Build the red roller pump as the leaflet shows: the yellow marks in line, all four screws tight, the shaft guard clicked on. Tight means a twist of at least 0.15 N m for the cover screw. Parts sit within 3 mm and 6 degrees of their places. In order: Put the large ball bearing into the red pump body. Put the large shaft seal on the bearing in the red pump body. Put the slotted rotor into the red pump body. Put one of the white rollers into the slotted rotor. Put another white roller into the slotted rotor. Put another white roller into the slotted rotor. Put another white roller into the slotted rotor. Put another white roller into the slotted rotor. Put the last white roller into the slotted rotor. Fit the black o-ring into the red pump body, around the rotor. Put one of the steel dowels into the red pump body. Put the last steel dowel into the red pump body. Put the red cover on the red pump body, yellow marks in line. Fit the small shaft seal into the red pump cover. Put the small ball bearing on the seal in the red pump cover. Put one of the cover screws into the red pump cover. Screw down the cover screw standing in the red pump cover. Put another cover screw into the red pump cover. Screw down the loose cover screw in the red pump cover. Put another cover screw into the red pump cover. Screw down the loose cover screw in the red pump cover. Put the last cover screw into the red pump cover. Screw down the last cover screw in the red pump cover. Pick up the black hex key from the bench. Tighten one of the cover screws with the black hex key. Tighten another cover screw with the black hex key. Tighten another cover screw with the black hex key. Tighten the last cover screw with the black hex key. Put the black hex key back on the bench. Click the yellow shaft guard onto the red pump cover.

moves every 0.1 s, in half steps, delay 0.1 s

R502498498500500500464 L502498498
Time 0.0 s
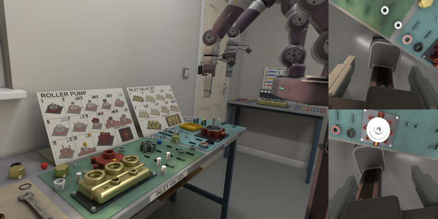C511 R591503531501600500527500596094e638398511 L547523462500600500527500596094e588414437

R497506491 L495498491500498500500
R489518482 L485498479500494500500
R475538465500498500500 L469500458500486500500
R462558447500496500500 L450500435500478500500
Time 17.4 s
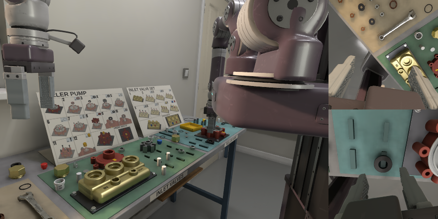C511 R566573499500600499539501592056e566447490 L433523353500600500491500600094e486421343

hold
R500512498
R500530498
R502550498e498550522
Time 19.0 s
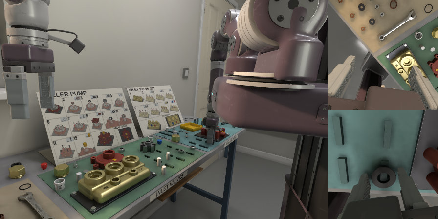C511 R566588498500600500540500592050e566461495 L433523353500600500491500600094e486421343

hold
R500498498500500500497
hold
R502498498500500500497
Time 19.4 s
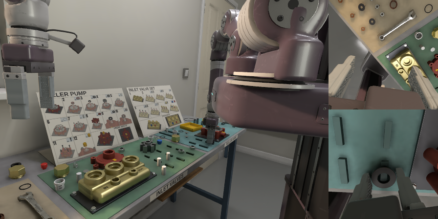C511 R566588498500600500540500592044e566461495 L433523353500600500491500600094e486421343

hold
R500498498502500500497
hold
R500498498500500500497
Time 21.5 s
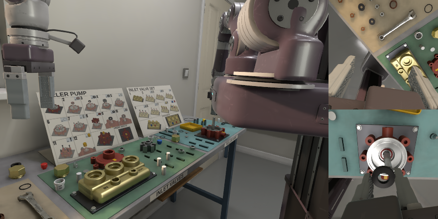C511 R576557530500600499543501590039e573441492 L433523353500600500491500600094e486421343

hold
hold
hold
hold
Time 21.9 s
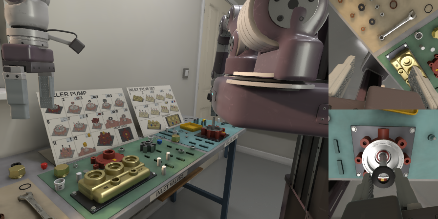C511 R576559532501600499544500590039e574444493 L433523353500600500491500600094e486421343

R502510498504500501500
R502522498506500499500
R503544496
R500560498
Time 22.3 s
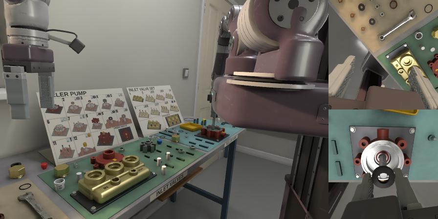C511 R576562532501600501544498590039e574445494 L433523353500600500491500600094e486421343

R500552498
R502534498
R503542496
R501560496502500500507
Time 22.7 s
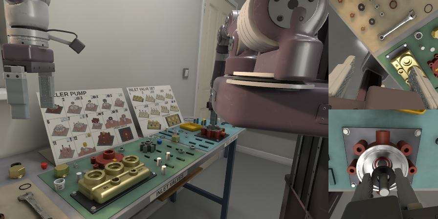C511 R576572532501600502544498590040e574454497 L433523353500600500491500600094e486421343

R500550498
R501528496
R501510496
R501500496500500500510
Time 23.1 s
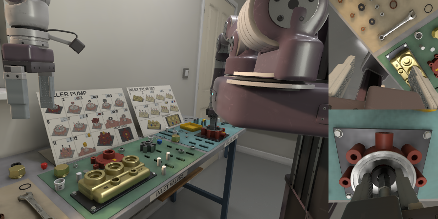C511 R576582532501600502544497590041e574462498 L433523353500600500491500600094e486421343

R501498496500500500507
hold
hold
R502498500
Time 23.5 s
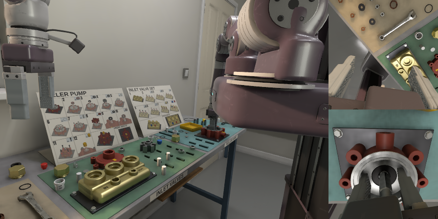C511 R576583531501600502544497590048e574463498 L433523353500600500491500600094e486421343

hold
hold
hold
hold
R501482496
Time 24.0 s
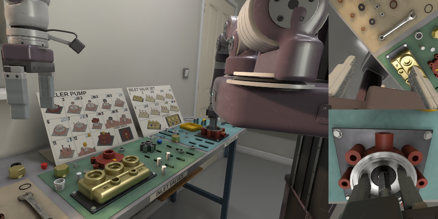C511 R576583532501600502544497590048e574463498 L433523353500600500491500600094e486421343

R501462496
R502434498
R501412496
R491398490498498500500
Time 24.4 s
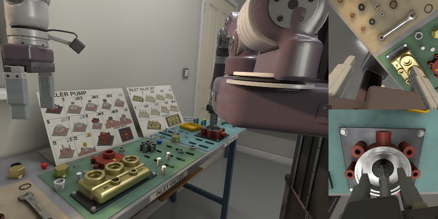C511 R576573532501600503544497590048e574456497 L433523353500600500491500600094e486421343

R479398482498498500497
R451428463498498502500
R426462445
R412494434
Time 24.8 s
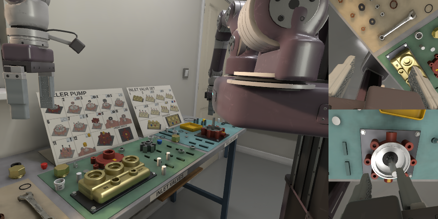C511 R569556527501600503543497590045e570439491 L433523353500600500491500600094e486421343

R410510432498498502500
R408518432
R408518432498498502500
R408520430
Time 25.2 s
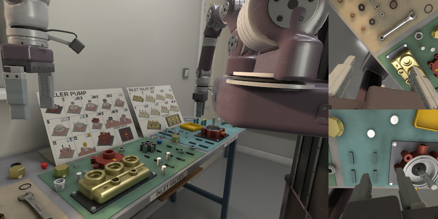C511 R550558514501600502542498591045e557436486 L433523353500600500491500600094e486421343

R408520430
R406520429
R406518429497498504500
R408518432
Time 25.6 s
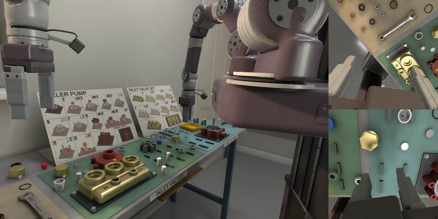C511 R531563500502600502542498591045e542438481 L433523353500600500491500600094e486420343

R408520432
R408520430500498502500
R406520429
R406518429497498504500
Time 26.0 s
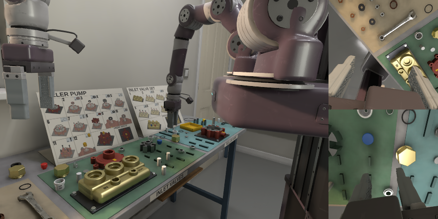C511 R512567487501600501541498591045e527442473 L433523353500600500491500600094e486420343

R408518430
R412518432
R415518437500498502500
R433514450
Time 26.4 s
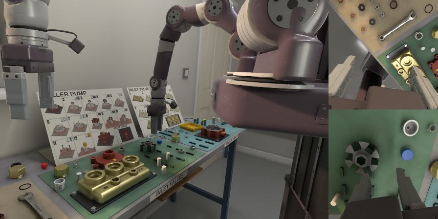C511 R493571474501600501540499592045e514447462 L433523353500600500491500600094e486420343

R457508466
R481502483
R495500493498500502500
hold
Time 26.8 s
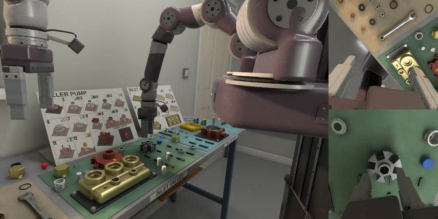C511 R485572468501600501539499592045e508450456 L433523353500600500491500600094e486420343

hold
hold
hold
R504508501
R506520501
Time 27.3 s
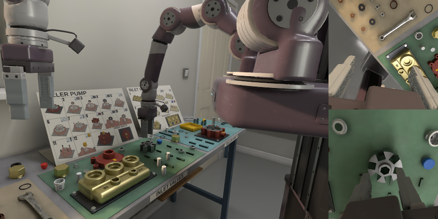C511 R485573468500600500539500592045e508450456 L433523353500600500491500600094e486420343

R508532499
R506538499
R504534499
R504524501
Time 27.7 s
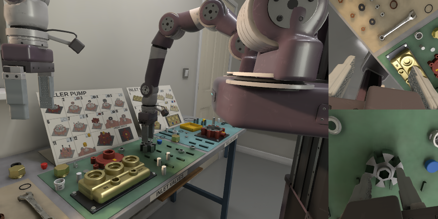C511 R486579468500600500539500592045e507456457 L433523353500600500491500600094e486420343

R504512499
hold
hold
hold
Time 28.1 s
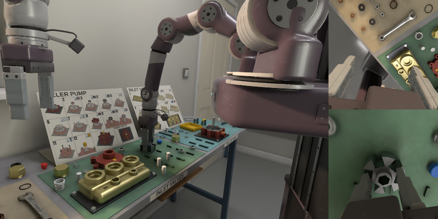C511 R486582468500600500539500592045e506459457 L433523353500600500491500600094e486420343

R502498500500500500460
R500498500500500500460
R500498500500500500460
R502498498500500500490
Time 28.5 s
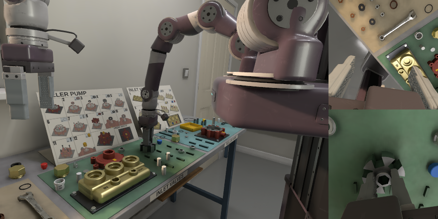C511 R486582468500600500539500592027e506459457 L433523353500600500491500600094e486420343

R502498498500500500490
R502498498500500500490
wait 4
R502482500
R502464500
R502432502502498502500
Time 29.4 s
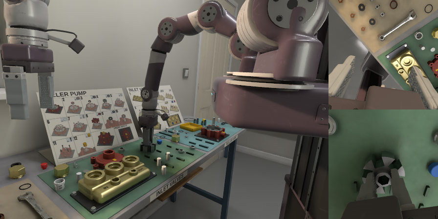C511 R486582468501600500539500592028e506458457 L433523353500600500491500600094e486420343

R511408506500496500500
R533410522500496500500
R558430540500496500500
R578456554500496500500
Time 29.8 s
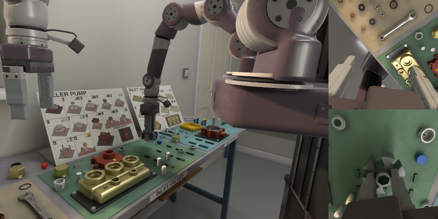C511 R488566470500600500537500593028e512444457 L433523353500600500491500600094e486420343

R585472563
R589480564500498498500
R589480564502496498500
R591480562
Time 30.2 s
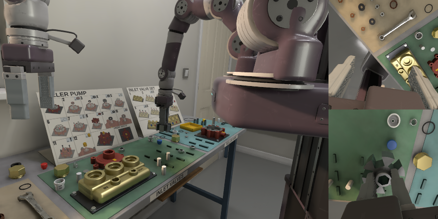C511 R505560482499600499535501594028e524437466 L433523353500600500491500600094e486420343

R591480562500496498500
R591480562
R591480564502496500500
R591480564
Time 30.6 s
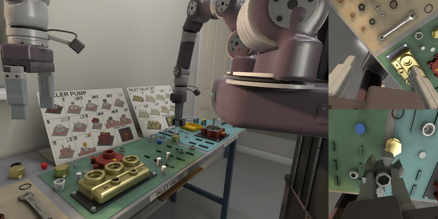C511 R524557494500600499533501594028e537434475 L433523353500600500491500600094e486420343

R589478564502498498500
R589478564502496498500
R589478562
R591478562500496498500
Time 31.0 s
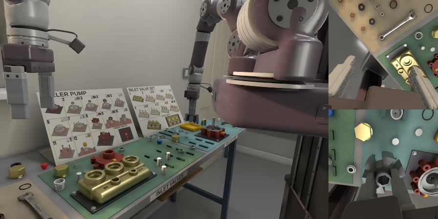C511 R540554506500600500531500595028e551432481 L433523353500600500491500600094e486420343

R591480562
R591480564502498498500
R589480562502498500500
R587480561502496500500
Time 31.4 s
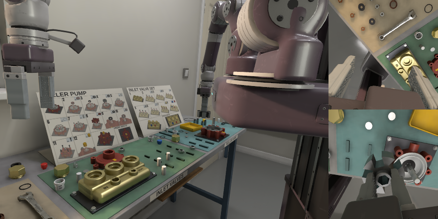C511 R560551520500600499529501596028e564433486 L433523353500600500491500600094e486420343

R580488554502496498500
R553504535
R526518517502498498500
R508512503
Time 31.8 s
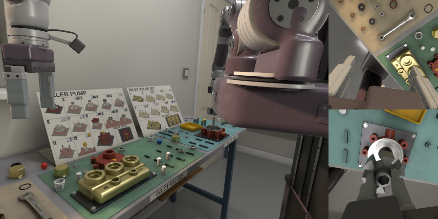C511 R575549530499600499527501596028e573436489 L433523353500600500491500600094e486421343

R502500500
hold
hold
R503500496
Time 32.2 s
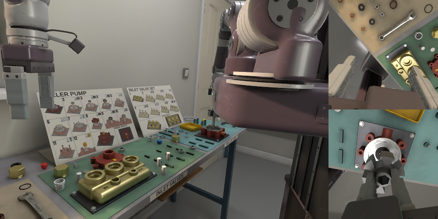C511 R576552532500600500526500597028e574438490 L433523353500600500491500600094e486421343

R500506498
R500510498
R500514498
R503532496
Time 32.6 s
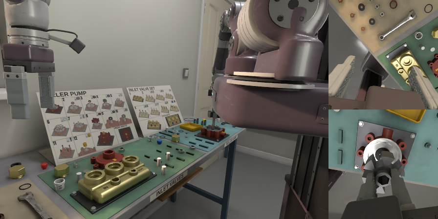C511 R576554532500600500526500597028e574440491 L433523353500600500491500600094e486421343

R503548496
R501542496
R500522498
R500510498
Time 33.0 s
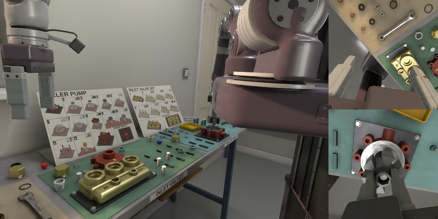C511 R576563532500600500526500597028e574447494 L433523353500600500491500600094e486421343

R501506496
R501504496
hold
hold
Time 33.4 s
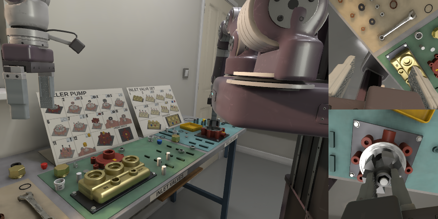C511 R576566532500600500526500597028e574449495 L433523353500600500491500600094e486421343

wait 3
R503492496
hold
hold
R501494496
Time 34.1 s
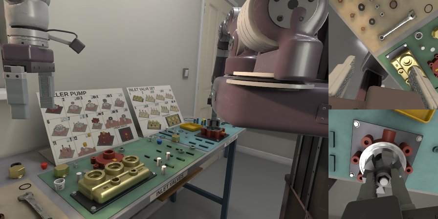C511 R576566532500600500526500597028e574449495 L433523353500600500491500600094e486421343

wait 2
R501508496
R501524496
R501526496
R501520496
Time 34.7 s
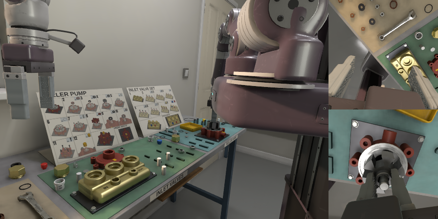C511 R576569532500600500526500597028e574451495 L433523353500600500491500600094e486421343

R501516496
R501516496
R501508496
R501504496500500500513
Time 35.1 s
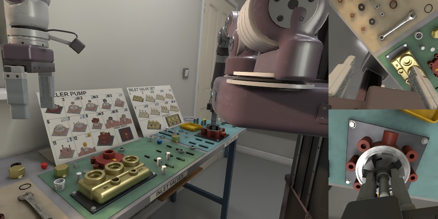C511 R576574532500600500526500597028e574456497 L433523353500600500491500600094e486421343

hold
hold
hold
hold
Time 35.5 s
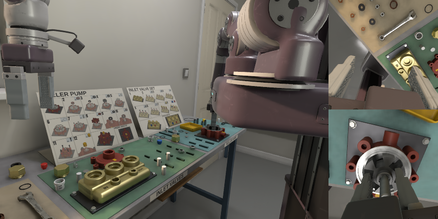C511 R576574531500600500526500597041e574456497 L433523353500600500491500600094e486421343

hold
hold
hold
R501482496
R501462496
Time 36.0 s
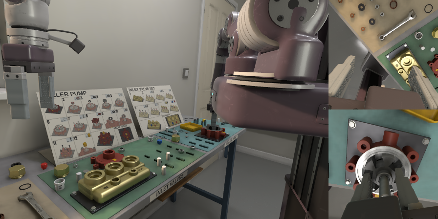C511 R576575531500600500526500597041e574456497 L433523353500600500491500600094e486421343

R502430498
R501408496500498500493
R488398486
R473406469498496502500
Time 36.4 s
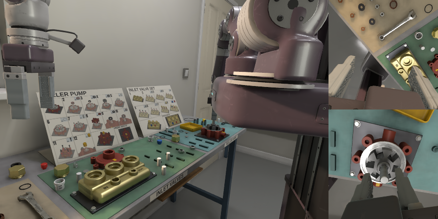C511 R576562531500600501526499597034e574446493 L433523353500600500491500600094e486421343

R452438447
R433474430498496500500
R424500420
R422512420500498502500
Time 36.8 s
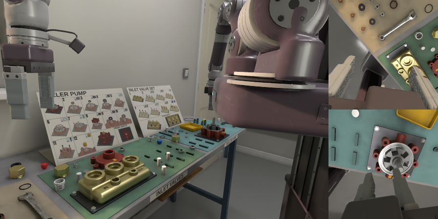C511 R567549522500600501523499597034e568432486 L433523353500600500491500600094e486421343

R423516418500498502500
R423518418498496502500
R420518420
R418520421500498502500
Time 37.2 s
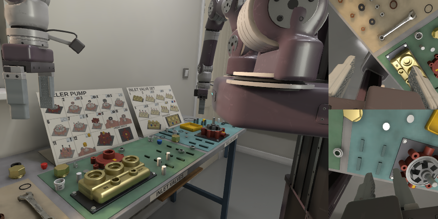C511 R550552506501600501521499598034e556430480 L433523353500600500491500600094e486421343

R413522428500498502500
R410524434
R410524434498496502500
R410524432
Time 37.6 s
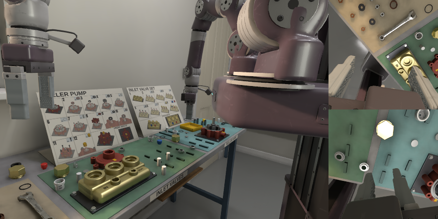C511 R535556494501600501520499598034e541432475 L433523353500600500491500600094e486420343

R415524429
R420526422499498504500
R427526415499496504500
R434526410
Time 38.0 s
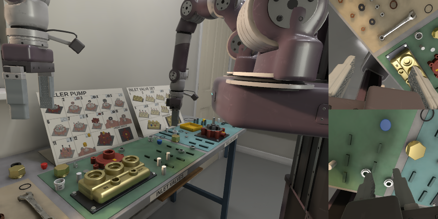C511 R515562478501600500518499598034e526437467 L433523353500600500491500600094e486420343

R443526403
R457526397498498502500
R471526394498496500500e472526416 Le498500500
R482524391e493528408 Le496500499
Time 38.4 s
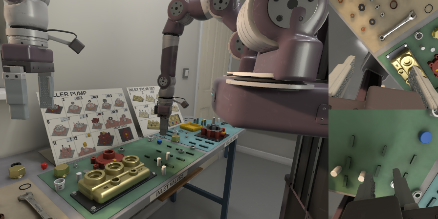C511 R503568459500600500517500599034e514442454 L433523353500600500491500600094e486420343

R488522392500498502500e506528406 Le496500499
R491522397500498502500e504526414 Le494502499
R493518420e499522437
R495510448e499512457
